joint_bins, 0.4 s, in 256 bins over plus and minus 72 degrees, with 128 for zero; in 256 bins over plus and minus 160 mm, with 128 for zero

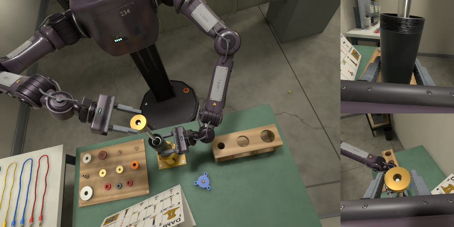R joints 105 54 -89 108 -40 20 -88, 545 -26 1217, 30 79 -53, 94 -35 0, 52. L joints 64 30 -102 63 4 59 -119, 548 -25 929, -10 -99 -10, -100 10 0, 60. Torso joints 764. Base. Camera 816 133 1745, -44 -8 -89, 25 95 -21

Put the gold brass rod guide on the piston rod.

120 130 121 131 137 122 121 97 128 128 128 128 128 128 128 115 128 128 128 128
